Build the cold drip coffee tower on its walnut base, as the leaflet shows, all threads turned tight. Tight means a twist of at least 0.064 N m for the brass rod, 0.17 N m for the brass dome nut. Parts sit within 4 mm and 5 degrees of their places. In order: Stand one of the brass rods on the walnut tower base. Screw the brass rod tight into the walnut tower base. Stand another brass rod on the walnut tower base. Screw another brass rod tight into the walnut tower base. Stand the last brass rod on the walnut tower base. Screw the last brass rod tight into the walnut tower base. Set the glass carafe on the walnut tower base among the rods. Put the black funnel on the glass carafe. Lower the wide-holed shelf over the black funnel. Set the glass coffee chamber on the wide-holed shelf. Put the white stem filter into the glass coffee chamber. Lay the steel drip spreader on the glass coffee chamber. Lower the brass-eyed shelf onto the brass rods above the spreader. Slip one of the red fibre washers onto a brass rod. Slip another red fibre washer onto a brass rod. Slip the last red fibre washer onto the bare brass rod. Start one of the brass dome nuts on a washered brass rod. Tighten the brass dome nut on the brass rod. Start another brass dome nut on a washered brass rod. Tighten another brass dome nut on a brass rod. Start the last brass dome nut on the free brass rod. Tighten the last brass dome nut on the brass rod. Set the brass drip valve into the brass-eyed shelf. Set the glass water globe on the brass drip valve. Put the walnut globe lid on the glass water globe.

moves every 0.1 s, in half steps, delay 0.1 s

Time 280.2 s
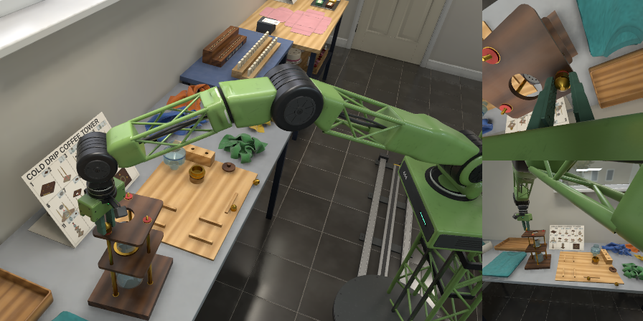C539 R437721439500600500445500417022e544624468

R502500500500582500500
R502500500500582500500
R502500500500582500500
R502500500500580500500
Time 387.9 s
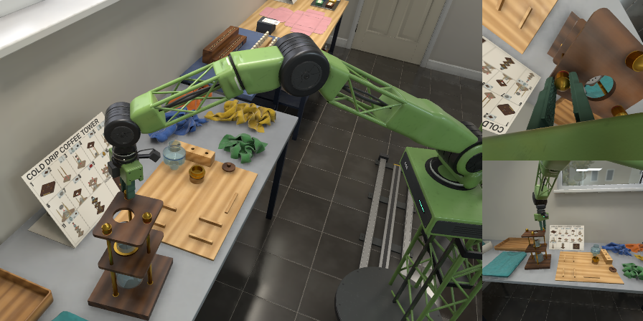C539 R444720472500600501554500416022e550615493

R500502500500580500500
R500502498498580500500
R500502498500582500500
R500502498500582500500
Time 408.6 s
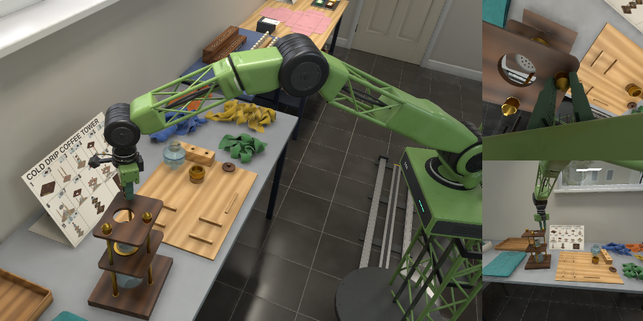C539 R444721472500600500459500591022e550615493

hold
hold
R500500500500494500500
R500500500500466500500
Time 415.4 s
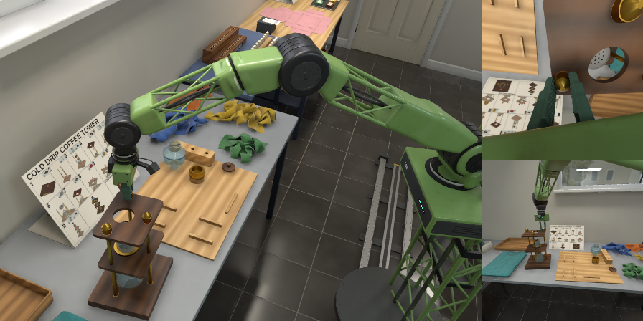C539 R444721472500600500493500400022e550615493

R500500500500580500500
R500500498500580500500
R500500498500580500500
R500500500500582500500
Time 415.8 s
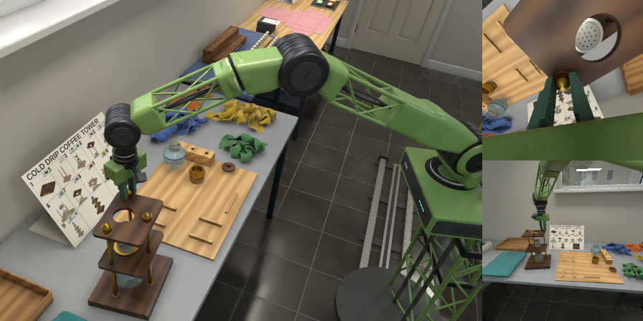C539 R444721472500600500443500418022e550615493

R500500500500582500500
R500500500500580500500
R500500498500580500500
R500500498500580500500
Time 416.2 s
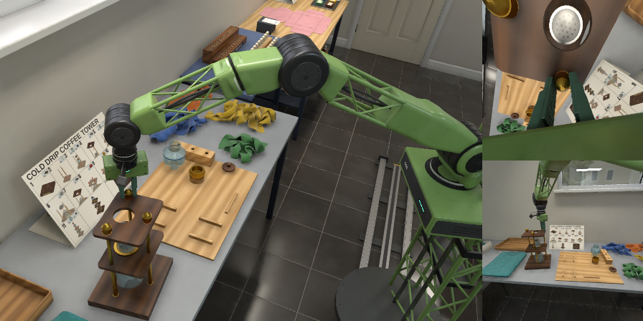C539 R444721472500600500404500472022e550615493

R500500498500582500500
R500500500500582500500
R500500500500580500500
R500500498500580500500
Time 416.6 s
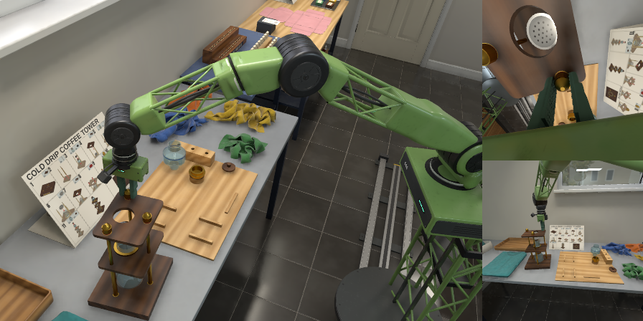C539 R444721472500600500405500533022e549616493

R500500498500580500500
R500500498500580500500
R500500500500576500500
R500500500500548500500
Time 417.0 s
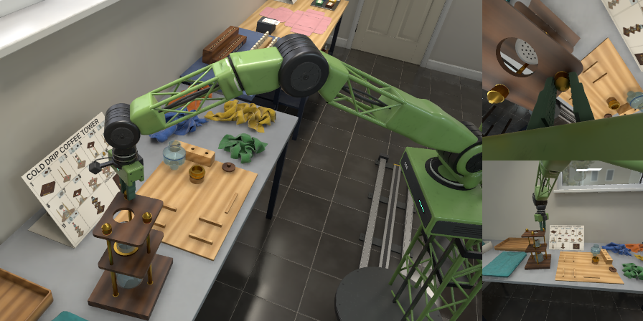C539 R444721472500600500441500581022e549616493

hold
hold
hold
hold
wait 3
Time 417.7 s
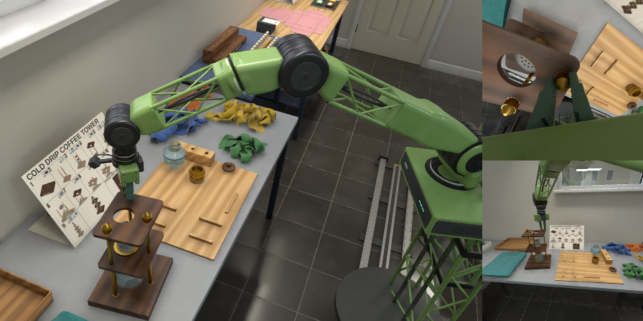C539 R444721472500600500459500591022e549616493

R502500500500500500510
hold
R500500500
hold
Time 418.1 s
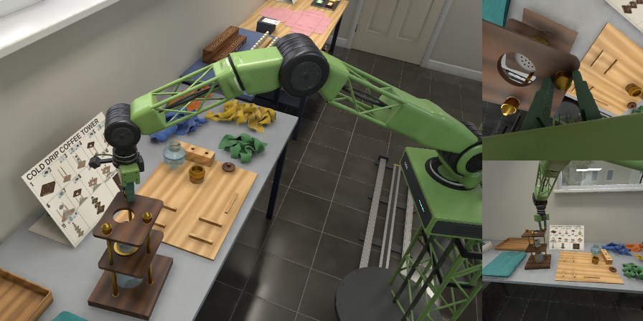C539 R444721472500600500459500591032e550615493

R500500500500482500500
R500500500500450500500
R500500500500428500500
R500500500500420500500
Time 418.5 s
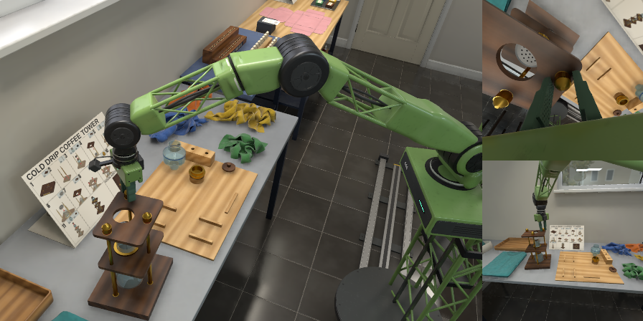C539 R444721472500600500444500583032e550615493

R500500500500420500500
R500500500500420500500
R500500500500418500500
R500500500500418500500
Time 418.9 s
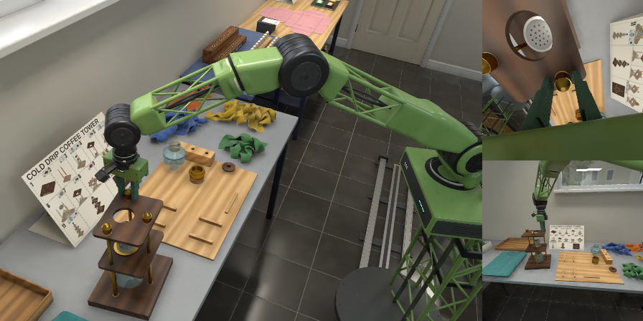C539 R444722472500600500404500529032e550615493

R500500500500420500500
R500500500500420500500
R500500500500420500500
R500500500500420500500
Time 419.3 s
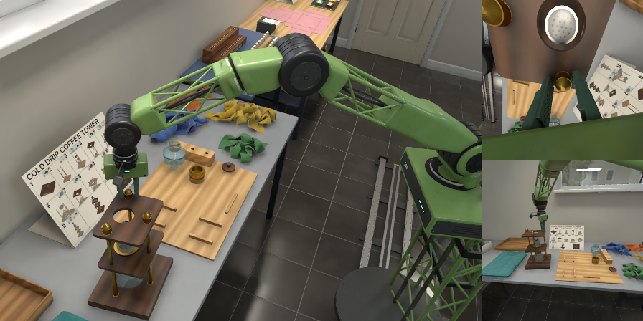C539 R444721472500600500405500469032e550615493

R500500500500420500500
R500500500500418500500
R500500500500418500500
R500500500500420500500
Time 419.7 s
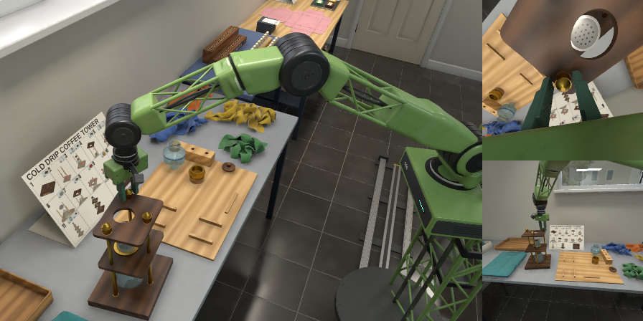C539 R444721472500600500441500420032e550615493

R500500500500420500500
R500498500500420500500
R500500500500420500500
R500500500500420500500
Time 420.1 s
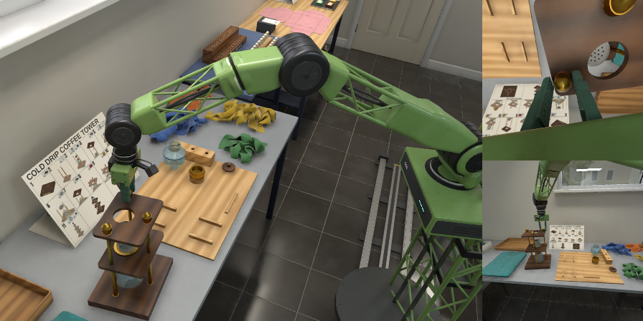C539 R444721472500600500489500401032e550615493

R500500500500418500500
R500502500500418500500
R500500500500420500500
R500498500502420500500
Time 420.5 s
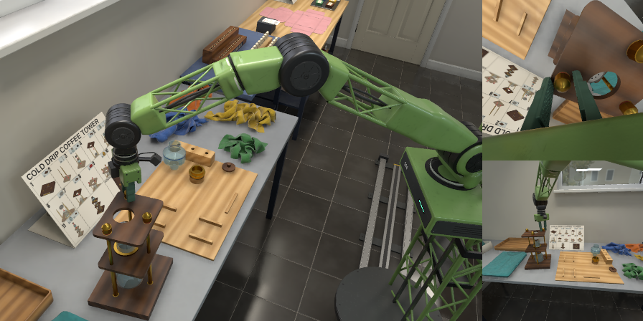C539 R444722472500600500555500417032e550615493

R500500500502420500500
R500502500500420500500
R500500502500420500500
R500500500500418500500
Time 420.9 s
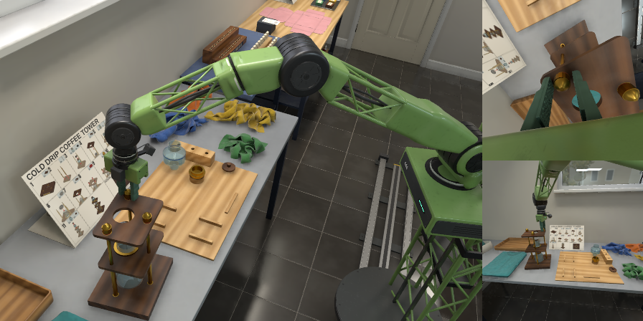C539 R444722472500600500590500456032e550615493

R500500498500418500500
R500500500500420500500
R500500502500420500500
R500500500500420500500
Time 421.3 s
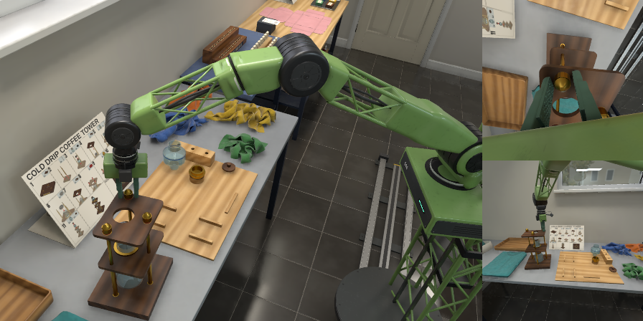C539 R444721472500600500597500523032e550615493

R500500500500420500500
R500500500500420500500
R500500500500418500500
R500500500500418500500
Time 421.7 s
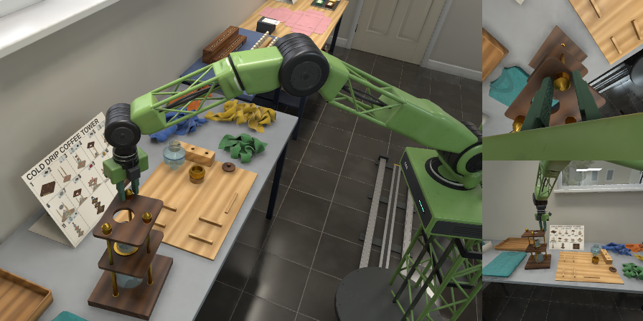C539 R444721472500600500567500575032e550615493

R500500500500438500500
R500500500500470500500
R500500500
hold
